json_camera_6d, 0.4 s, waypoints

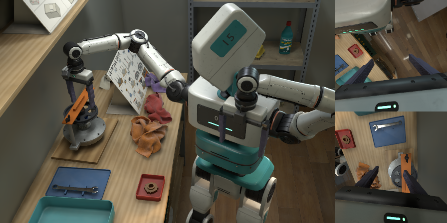R -379 -43 1743, 3 79 61, -90 -24 35, 90. L 245 112 1294, 4 79 61, 84 30 -45, 128. Base. Camera 1330, -4 -79 -61
{"right": {"position": [-0.379, -0.043, 1.743], "rotation": [-0.425, 0.561, -0.711, -0.905, -0.235, 0.355], "gripper": 0.090}, "left": {"position": [0.245, 0.112, 1.294], "rotation": [0.546, -0.527, 0.651, 0.837, 0.304, -0.455], "gripper": 0.128}, "base": [0.000, 0.000, 0.000]}

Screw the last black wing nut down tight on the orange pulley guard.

{"right": {"position": [-0.363, -0.049, 1.743], "rotation": [-0.372, 0.574, -0.729, -0.927, -0.194, 0.320], "gripper": 0.090}, "left": {"position": [0.244, 0.112, 1.293], "rotation": [0.546, -0.526, 0.652, 0.837, 0.305, -0.455], "gripper": 0.128}, "base": [0.000, 0.000, 0.000]}
